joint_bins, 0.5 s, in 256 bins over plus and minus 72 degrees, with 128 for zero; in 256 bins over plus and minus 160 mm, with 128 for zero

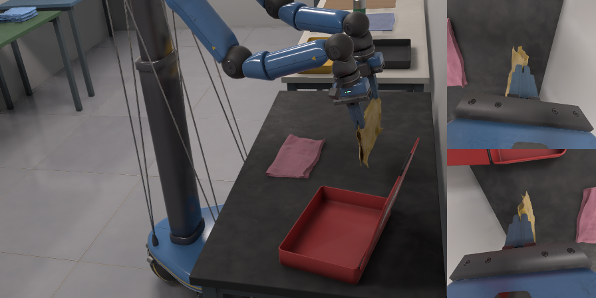R joints 9 32 77 2 -95 -96, 663 -299 212, 24 -1 -97, -97 4 -24, 2. L joints -30 50 43 -6 -80 -62, 673 -96 210, 24 -1 -97, 97 -4 24, 2. Torso joints 786. Base. Camera 885 -1682 923, -37 80 -48, 92 36 -11

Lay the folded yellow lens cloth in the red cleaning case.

128 128 128 128 128 128 0 128 128 129 128 128 128 1 128 145 62 126
